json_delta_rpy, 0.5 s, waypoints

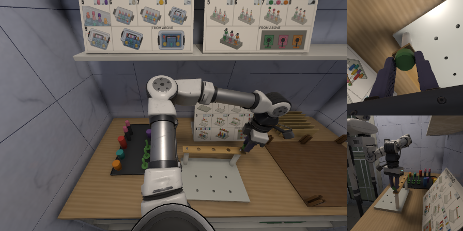R 569 -330 194, 0 -1 -100, -93 37 0, 29. Base. Camera 255 -1 639, 76 -1 -65, -1 -100 0

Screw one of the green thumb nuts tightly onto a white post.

{"arm": {"position": {"x": 2.6, "y": 7.4, "z": -4.2}, "grip": 0.17}, "base": {"forward": -0.1, "left": 0.0, "turn_left": 0.0}}
